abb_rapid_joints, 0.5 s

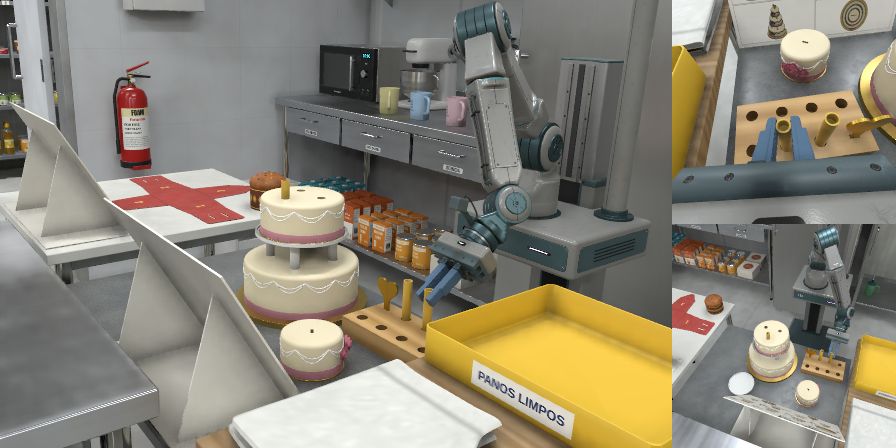R joints -9 43 28 121 51 -51 146, 593 220 100, 80 -3 -61, -4 -100 0, 15. Torso joints 512. Base. Camera 1372 990 557, -57 -77 -29, -81 59 2
MoveAbsJ [-9.4,43.0,27.8,121.3,51.0,-50.8,145.9], vmax, fine, tool0;
g_MoveTo 14.9;
Set_torso [512.0];
Set_base [0.0,0.0,0.0];

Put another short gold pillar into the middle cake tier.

MoveAbsJ [-9.3,41.5,28.1,121.6,52.4,-50.0,144.9], vmax, fine, tool0;
g_MoveTo 0.4;
Set_base [-0.1,0.0,0.0];
